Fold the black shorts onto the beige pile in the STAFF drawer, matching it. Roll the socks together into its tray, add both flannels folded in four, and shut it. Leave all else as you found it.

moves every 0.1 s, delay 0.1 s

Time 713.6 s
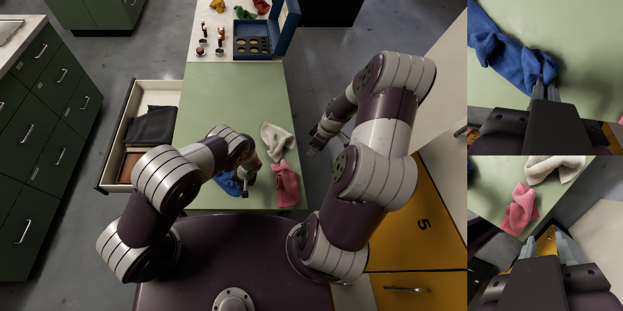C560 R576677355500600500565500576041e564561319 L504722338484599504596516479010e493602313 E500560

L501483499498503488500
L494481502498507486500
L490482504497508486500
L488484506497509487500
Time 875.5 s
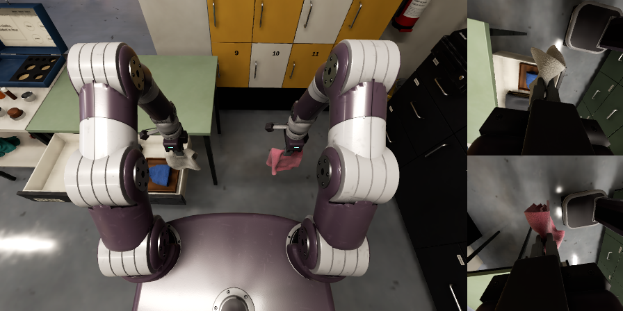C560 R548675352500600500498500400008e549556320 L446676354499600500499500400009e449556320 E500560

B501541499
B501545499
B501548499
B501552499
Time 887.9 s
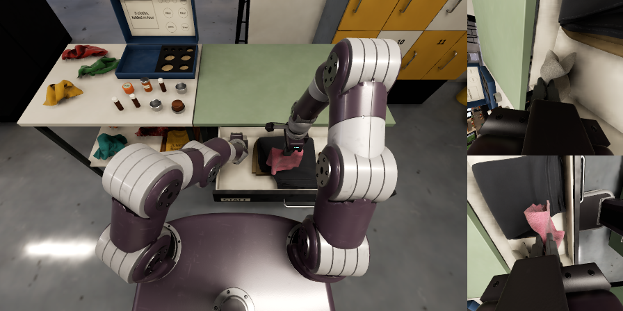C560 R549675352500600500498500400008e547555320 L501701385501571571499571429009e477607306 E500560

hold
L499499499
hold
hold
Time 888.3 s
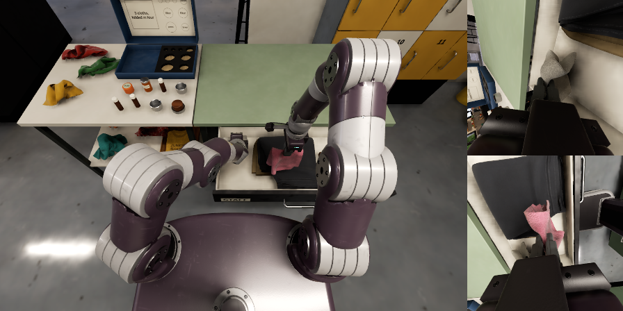C560 R549675352500600500498500400008e547555320 L501702385501571571499571429009e477607306 E500560

hold
hold
hold
hold
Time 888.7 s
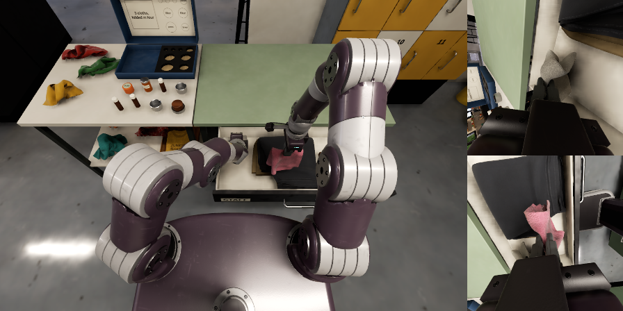C560 R549675352500600500498500400008e547555320 L501701385501571571499571429009e477607306 E500560

hold
hold
L499499512
L499500524
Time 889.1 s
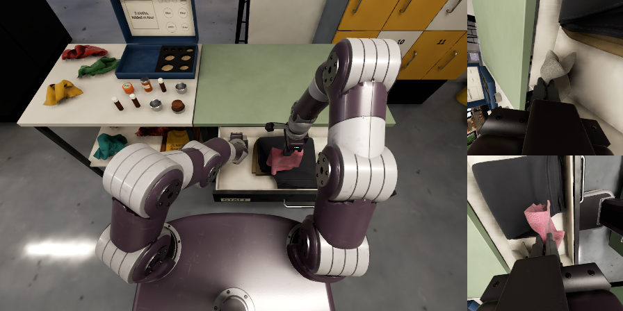C560 R549675352500600500498500400008e547555320 L501702386501571571499571429009e477607306 E500560

L498501528
L499502525
L499509509500500500500
L499518490499500500500
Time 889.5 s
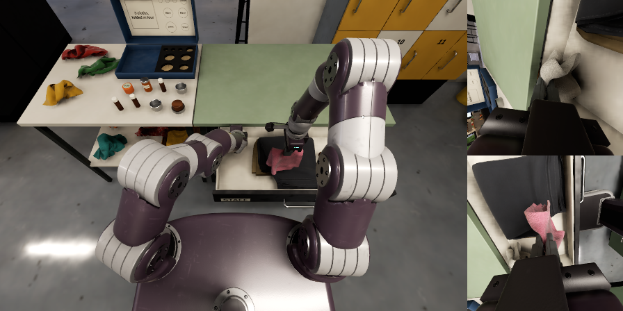C560 R549675352500600500498500400008e547555320 L501703397501571571499571429009e477610313 E500560

L500523477497500500500
L500524472494500500500
L500526472491500500500
L500526474490500500500
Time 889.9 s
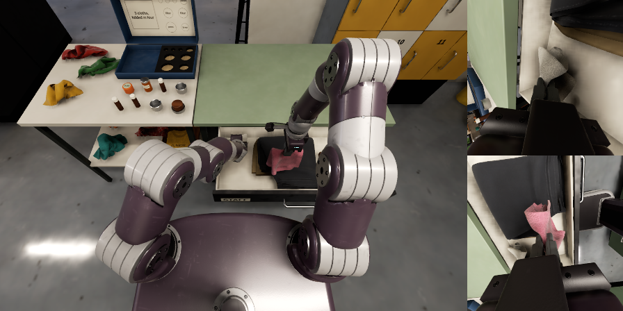C560 R549675352500600500498500400008e547555320 L501714387500576565499565424009e478615312 E500560

L499517484493501500500
L499505494
hold
hold
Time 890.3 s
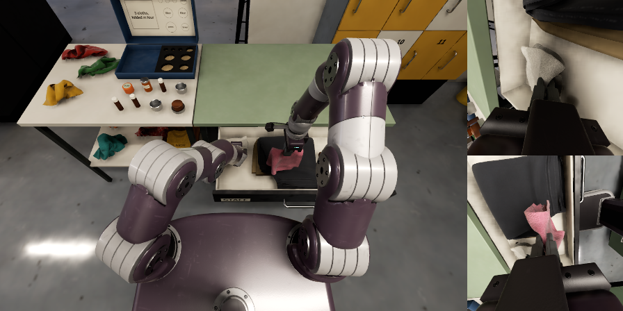C560 R549675352500600500498500400008e547555320 L501720381501581559498559419009e479616312 E500560

hold
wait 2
L498499500
hold
hold
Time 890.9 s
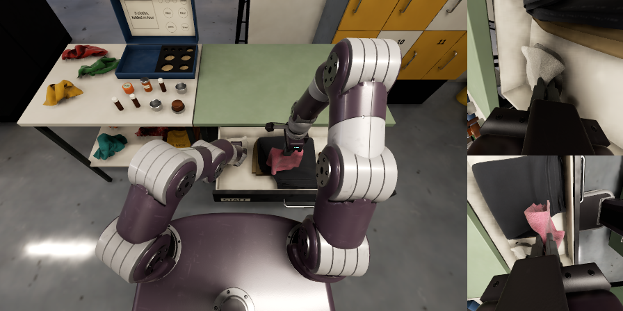C560 R549675352500600500498500400008e547555320 L500720382501581559499559419009e479616313 E500560

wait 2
L499487502501500500500
L499476505503500500500
L499472506504500500500
L499471507505499500500
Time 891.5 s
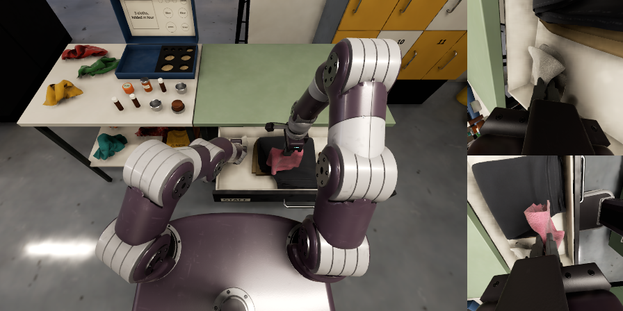C560 R549675352500600500498500400008e547555320 L500715383501579561499561421009e478613312 E500560

L499467513506499500500
L500464520508500500500
L499472527507500500500
L499483530506500500500
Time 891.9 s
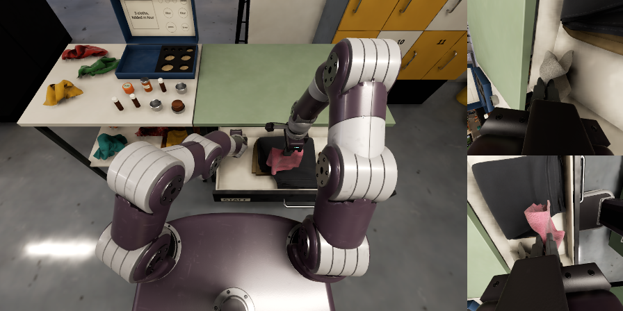C560 R549675352500600500498500400008e547555320 L500701389501573568499568427009e477605310 E500560

L499492520
hold
hold
hold
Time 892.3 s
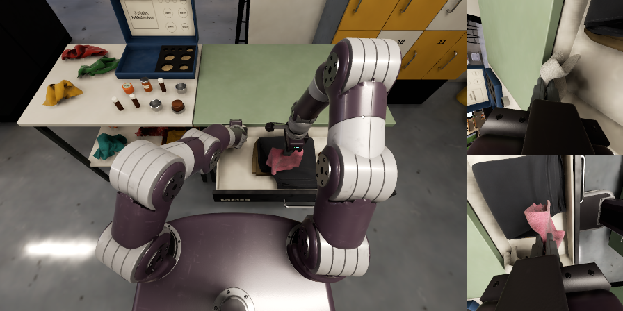C560 R549675352500600500498500400008e547555320 L500697398501570571499571430009e477606313 E500560

L500499499501500500500
hold
L499499499501500500500
hold
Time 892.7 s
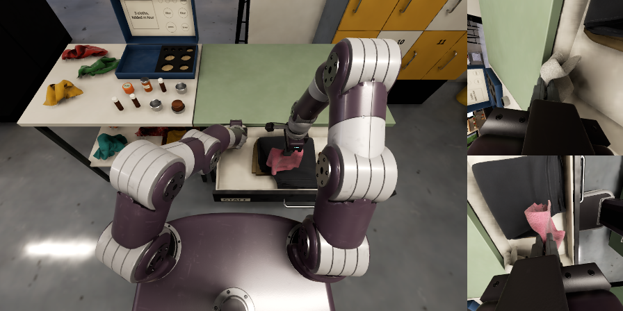C560 R549675352500600500498500400008e547555320 L501697398501570571499571430009e477606314 E500560

hold
hold
hold
hold
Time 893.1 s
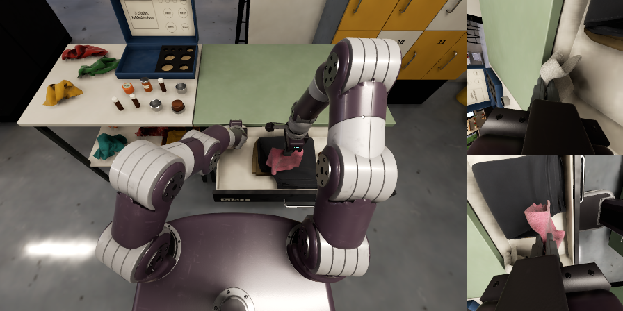C560 R549675352500600500498500400008e547555320 L500696398501570572499572430009e477606313 E500560

hold
hold
hold
hold
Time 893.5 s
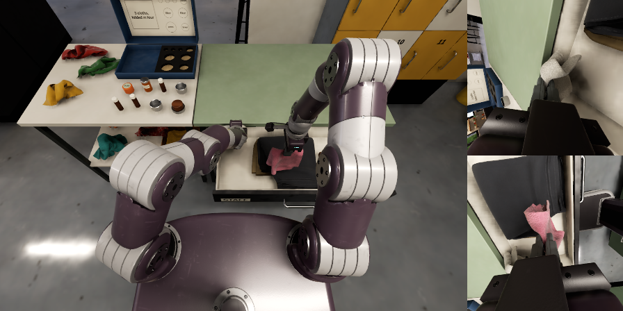C560 R549675352500600500498500400008e547555320 L500696398501570572499572430009e477606313 E500560

hold
hold
hold
hold
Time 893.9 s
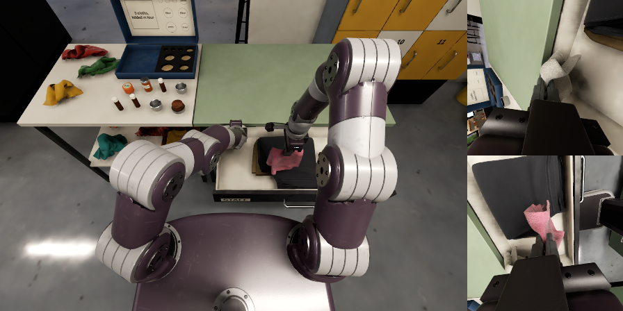C560 R549675352500600500498500400008e547555320 L500696398501570572499572430009e477606313 E500560

hold
hold
hold
hold
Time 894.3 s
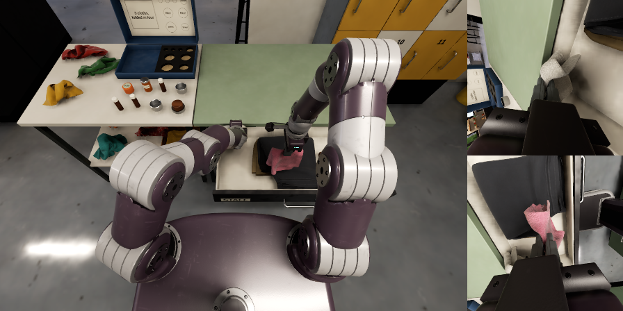C560 R549675352500600500498500400008e547555320 L500696398501570572499572430009e477606313 E500560

L500507493
L500515486
L500515478
Re501501501 L500512471e501503486
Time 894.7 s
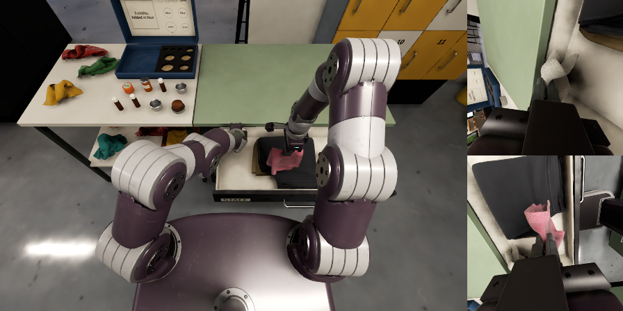C560 R549675352500600500498500400008e547555320 L501700395501570572499572430009e477609312 E500560

Re499501501 L500512467e503497488
Re500502501 L500513465499500500500e505496491
Re499501500 L500516465496500500500e506496494
Re499501500 L500519467494500500500e507497498
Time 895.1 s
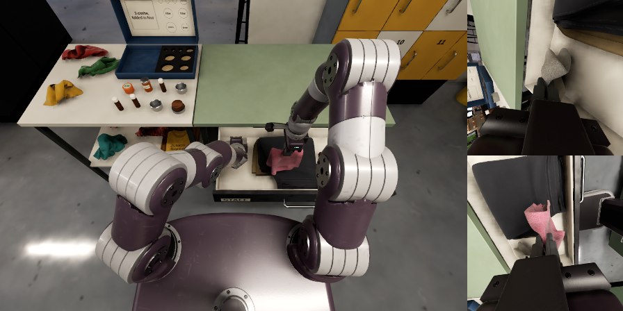C560 R549675352500600500498500400008e547556320 L500706381501570571499571430009e478609306 E500560

L500523469491500500500e508501501
L500523473490500500500e506503502
L499515483493500500500e503503502
Le501501501
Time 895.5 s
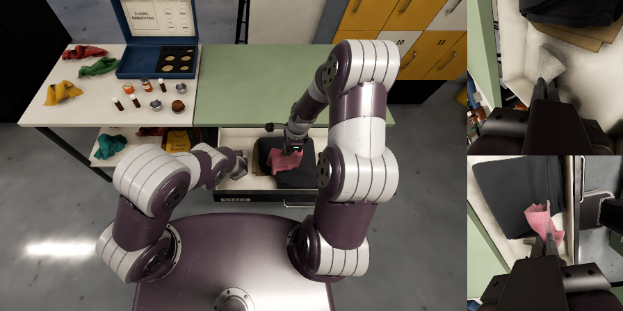C560 R549675352500600500498500400008e547556320 L500716368500578562499562422009e481609305 E500560

hold
hold
L500510494495500499500
L500521491490500499500
